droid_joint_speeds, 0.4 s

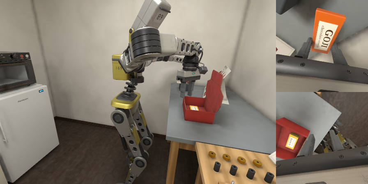R joints 124 60 -114 125 107 -86 106, 348 -230 203, 0 0 -100, -71 -71 0, 41. L joints 91 69 -112 39 -74 61 3, 454 688 75, 23 15 -96, -56 83 0, 51. Torso joints 436. Base. Camera 279 -882 418, -25 91 -32, 96 27 2

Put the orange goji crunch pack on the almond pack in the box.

[0.00, 0.00, 0.00, 0.00, 0.00, 0.00, 0.00, 0.63, 0.45, 0.17, -0.07, 0.40, -0.30, 0.25, 0.17, 0.61, 0.001, 0.000, 0.000, 0.000]
